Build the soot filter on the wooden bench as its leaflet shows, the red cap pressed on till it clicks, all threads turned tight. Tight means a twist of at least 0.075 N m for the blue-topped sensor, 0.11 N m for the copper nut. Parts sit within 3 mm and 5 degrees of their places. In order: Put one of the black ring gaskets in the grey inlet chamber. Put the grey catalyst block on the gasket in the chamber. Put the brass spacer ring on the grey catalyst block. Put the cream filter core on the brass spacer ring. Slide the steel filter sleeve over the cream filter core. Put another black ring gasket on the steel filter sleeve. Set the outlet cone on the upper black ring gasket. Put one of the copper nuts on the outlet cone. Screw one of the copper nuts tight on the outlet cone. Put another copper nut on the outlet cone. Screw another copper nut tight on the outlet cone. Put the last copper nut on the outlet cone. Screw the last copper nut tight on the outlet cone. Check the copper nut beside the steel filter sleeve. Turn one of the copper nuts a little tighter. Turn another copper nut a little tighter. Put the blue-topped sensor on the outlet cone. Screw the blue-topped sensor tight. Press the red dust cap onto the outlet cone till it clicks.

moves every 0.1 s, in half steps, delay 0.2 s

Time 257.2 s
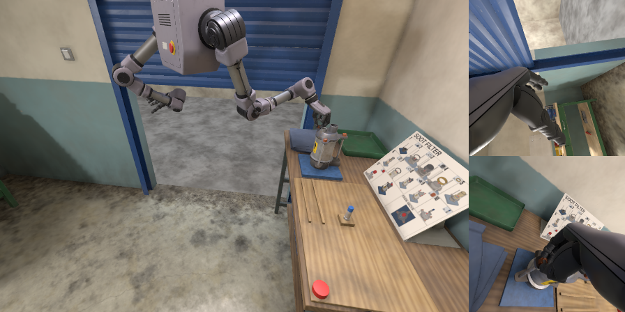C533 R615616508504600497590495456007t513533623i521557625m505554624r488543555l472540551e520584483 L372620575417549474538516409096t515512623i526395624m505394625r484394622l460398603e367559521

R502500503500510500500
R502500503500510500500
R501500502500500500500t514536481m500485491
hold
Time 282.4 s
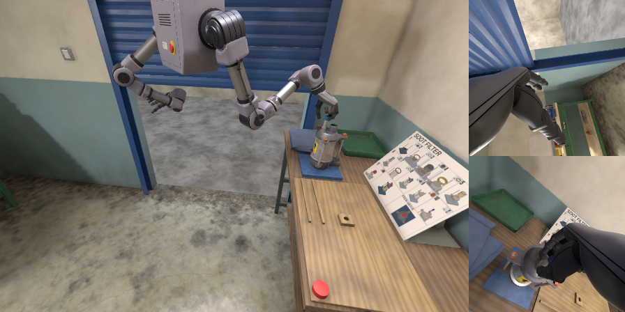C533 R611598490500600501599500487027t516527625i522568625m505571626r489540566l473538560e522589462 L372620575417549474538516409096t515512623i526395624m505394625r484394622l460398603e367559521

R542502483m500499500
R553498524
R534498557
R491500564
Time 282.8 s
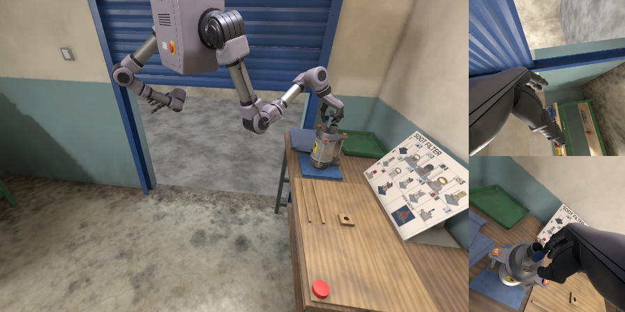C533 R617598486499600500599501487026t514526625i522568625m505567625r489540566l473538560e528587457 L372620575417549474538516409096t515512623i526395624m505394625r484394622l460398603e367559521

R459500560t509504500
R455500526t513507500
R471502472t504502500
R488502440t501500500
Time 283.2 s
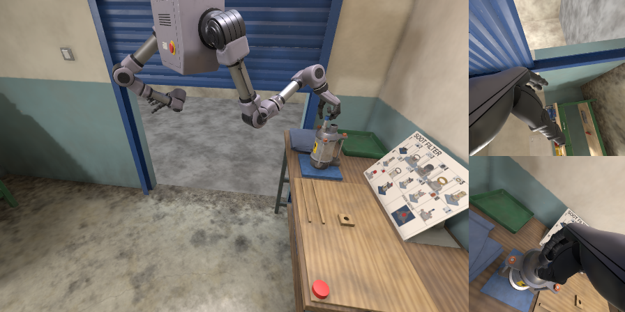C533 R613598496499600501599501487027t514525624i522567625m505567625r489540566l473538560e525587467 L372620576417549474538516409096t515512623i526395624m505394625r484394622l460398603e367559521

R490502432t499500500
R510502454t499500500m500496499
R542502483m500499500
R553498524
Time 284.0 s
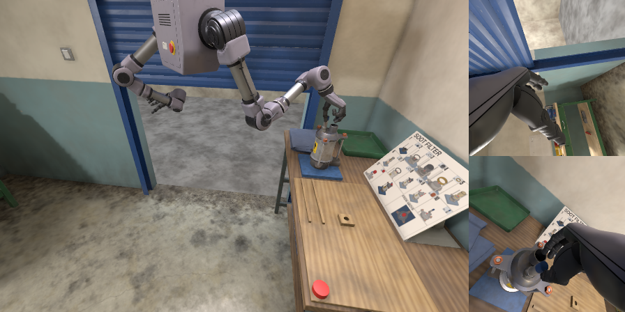C533 R618599490499600499600501492030t503522624i522567625m505567625r489540566l473538560e528587461 L372620575417549474537516409096t515512623i526395624m505394625r484394622l460398603e367559521

R487500492502476499500t509506499
Rt502501500
Rt500499501
Rt498498501i500499500
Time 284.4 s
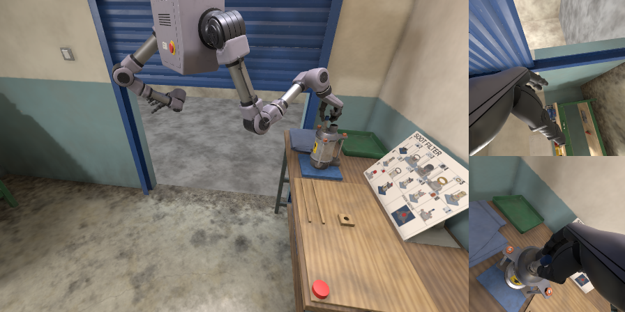C533 R614599490500600500599500513025t517528624i522567625m505567625r489540566l473538560e526588453 L372620575417549474538516409096t515512623i526395624m505394625r484394622l460398603e367559521

Rt498502500i500496500m500496500
Rt499506500i500495500m500495500
Ri500495500m500495500
Rt500502500i499495500m500495500
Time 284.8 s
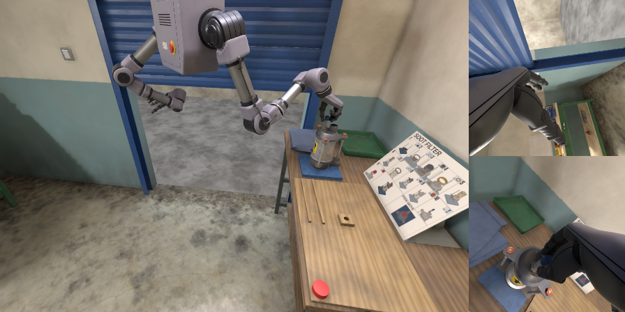C533 R614599490500600500599500513023t515527625i522565625m505565625r489540566l473538560e526588453 L372620575417549474538516409096t515512623i526395624m505394625r484394622l460398603e367559521

R500500500t500499500i499495500m500495500
Ri499494500m500495500
Ri499494500m500495500
Ri500499500m500495500
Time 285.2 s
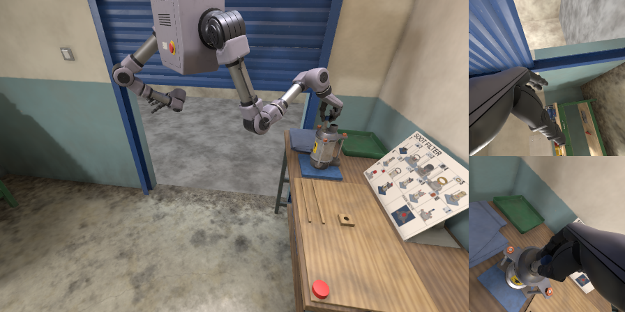C533 R614599490500600500599500513015t515529625i522559626m505558625r489540566l473538560e526588453 L372620575417549474538516409096t515512623i526395624m505394625r484394622l460398603e367559521

Rt501513497i499493498m500496498r500500499l500500499
Rt503529490i499486494m500490494r500500497l500500498
Rt504537483i498481491m500485490l500500497
Rt503530488i499483493m500487493r500500497
Rr500500497l500500498
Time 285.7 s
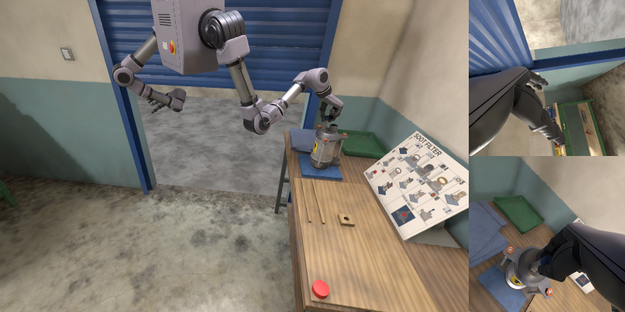C533 R614599490500600500599500513011t515531625i521557626m505556625r489540565l473538559e526588453 L372620575417549474538516409096t515512623i526395624m505394625r484394622l460398603e367559521

Rl500500498
Rr500500497l500500498
hold
Rr500501497l500501498
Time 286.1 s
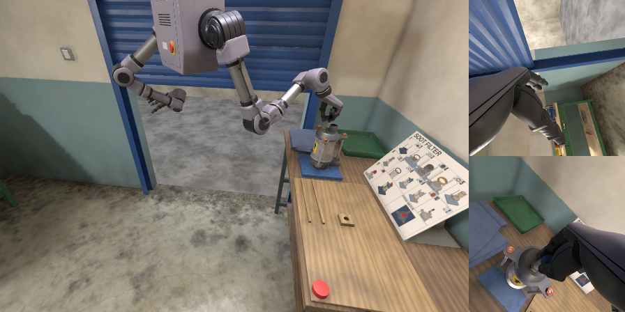C533 R614599490500600501599500513009t515532624i521557626m505555625r489540561l473538555e526588453 L372620575417549474538516409096t515512623i526395624m505394625r484394622l460398603e367559521

R500500500500510500500
R500498500500526500500
R500498500500536500500r500501498l500501498
R502500499498540501500
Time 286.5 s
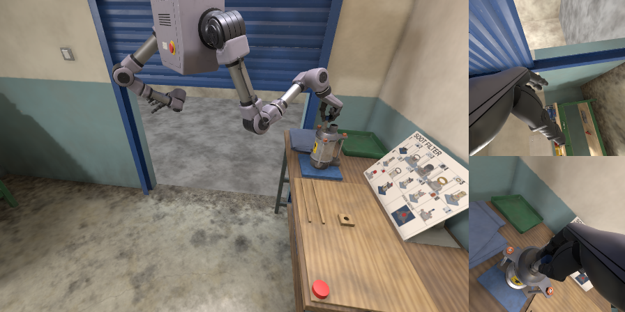C533 R614599490500600501600500508009t514532624i521557626m505556625r488541558l473539553e526588454 L372620575417549474538516409096t515512623i526395624m505394625r484394622l460398603e367559521

R502500499498540501500t506529488i499483493m500486492r500501499
R501498497498538501500t508534485i499482492m500484491l500501499
R501498497500540500500t510537481i498480490m500482489r500501500
R501498497500540500500t511539480i498479490m500481489
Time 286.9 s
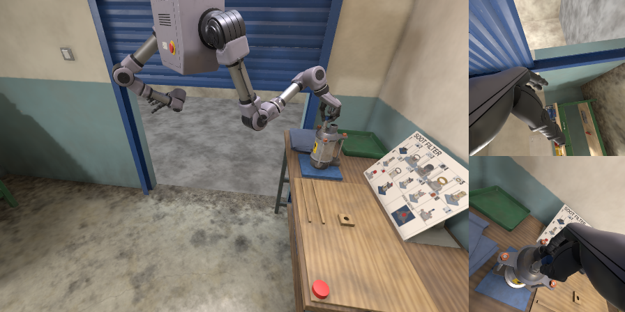C533 R614599490499600501597501477009t511532624i521556626m505556625r488542556l472540551e525588464 L372620575417549474538516409096t515512623i526395624m505394625r484394622l460398603e367559521

R499498498497532499500
R499498498498522501500t512539480
R499498498500514500500
R501498497500514500500
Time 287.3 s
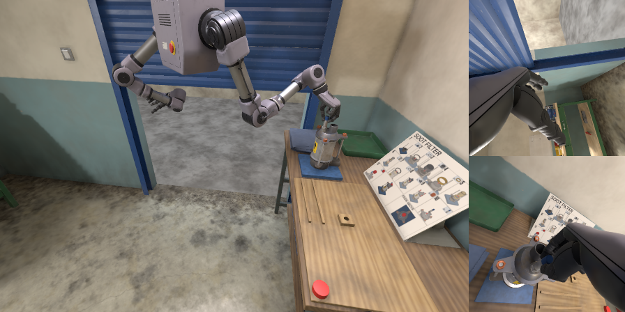C533 R614599490500600500590500456008t510532624i521555625m505556625r488543556l472540551e525587470 L372620575417549474538516409096t515512623i526395624m505394625r484394622l460398603e367559521

R499498498498514501500
R500500500500498500500t514539480m500480488
hold
hold
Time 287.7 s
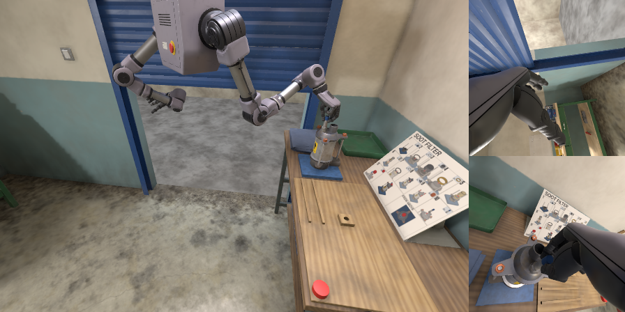C533 R614599490500600500586500450008t509532624i521555625m505556625r488543556l472540551e526586471 L372620575417549474538516409096t515512623i526395624m505394625r484394622l460398603e367559521

hold
Rt515539479
Rt514535484i499482492m500483491
Rt506515495i499492497m500493496
Rt499500500i500501500m500501500
Rt500499500
Ri500501500
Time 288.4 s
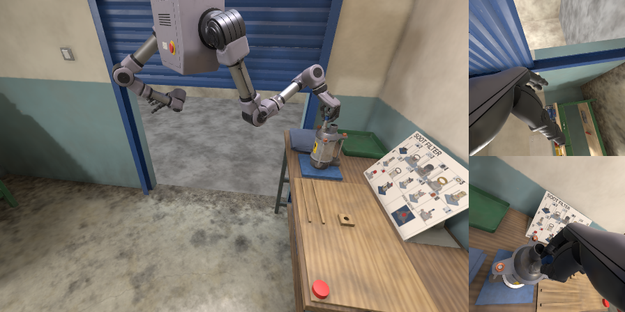C533 R614599490501600501588500453010t510531624i521556626m505557625r488543556l472540551e525586470 L372620575417549474538516409096t515512623i526395624m505394625r484394622l460398603e367559521

Rt501500500m500501500
Rt501499500i500502500m500502500
Rt502496500i501507500m500507500r500499502l500499502
Rt504493500i501512499m500509500r500499505l500499504
Rt504496500i501509499r500499505l500499504
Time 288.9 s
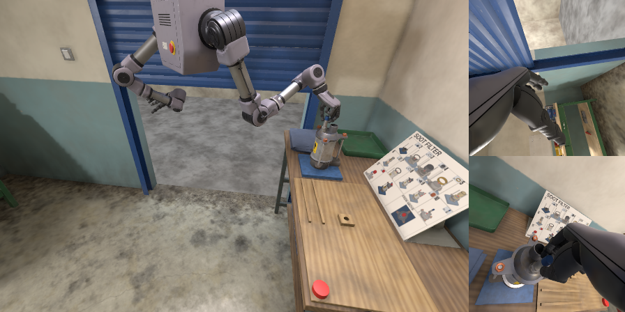C533 R614599490500600501588500453017t510528624i522560626m505560625r488543556l472540551e525586470 L372620575417549474538516409096t515512623i526395624m505394625r484394622l460398603e367559521

Rt503500500i500504500r500499505l500499505
Rr500499505l500499504
Rr500499504l500499504
Ri500499500r500499503
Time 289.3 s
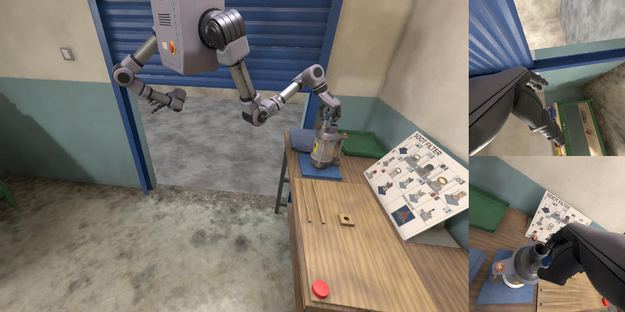C533 R614599490500600501588500453028t514525624i522568625m505568625r489541563l473538557e525586470 L372620575417549474538516409096t515512623i526395624m505394625r484394622l460398603e367559521

hold
hold
R501470497t501497500i500503500m500503500
R499448488500502500500t501494500i501507500m500507500
R496468455500508500500t500491500i501510500m500510500
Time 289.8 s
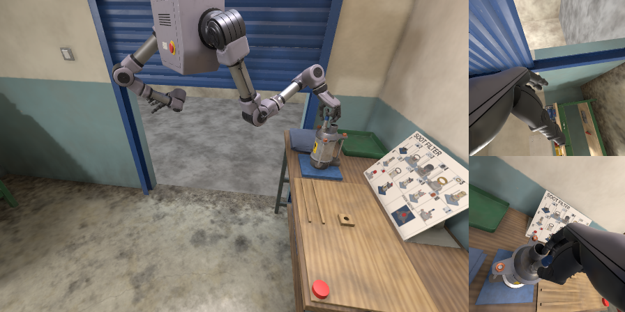C533 R614599490500600501588500453027t515526624i522568625m505568625r489540566l473538559e526586471 L372620575417549474538516409096t515512623i526395624m505394625r484394622l460398603e367559521

R486512415500514500500t500489500i501511500m500511500
R481544387498518501500t500490500i501509500m500509500
R481554380498518501500
R483558376500518500500
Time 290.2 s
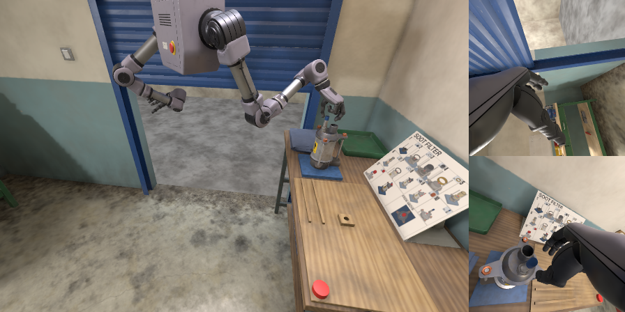C533 R613594481501600501586500448046t515517624i523578625m505578626r489540566l473538559e528587463 L372620575417549474538516409096t515512623i526395624m505394625r484394622l460398603e367559521

R482558379500518500500
R481558377500520500500
R481558377500520500500
R481558377500520500500
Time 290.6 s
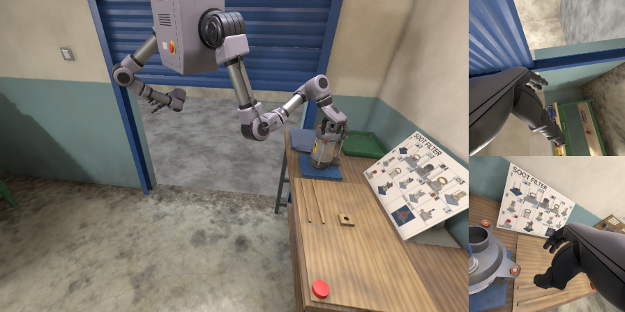C533 R609608453500600500577500436057t515510624i524583625m505583625r489540566l473538559e522585425 L372620575417549474538516409096t515512623i526395624m505394625r484394622l460398603e367559521

R482556382500518500500
R482556382500518500500
R478556377498520501500
R473554376500520500500
